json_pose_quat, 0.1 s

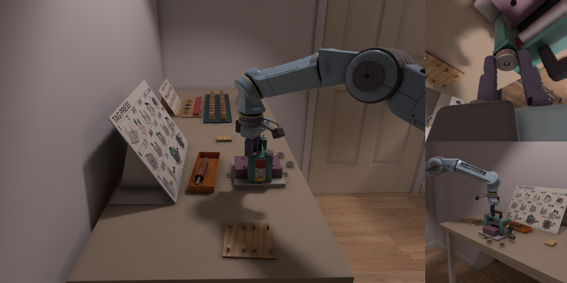R 753 50 121, -1 1 -100, 37 -93 -1, 24. Base. Camera 127 605 529, 76 -51 -41, -57 -82 -3
{"arm": {"position": [0.753, 0.050, 0.121], "rotation": [0.005, -0.982, -0.187, 0.004], "gripper": 0.024}, "base": [0.000, 0.000, 0.000]}

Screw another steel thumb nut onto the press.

{"arm": {"position": [0.759, 0.049, 0.120], "rotation": [0.005, -0.999, 0.049, 0.006], "gripper": 0.000}}
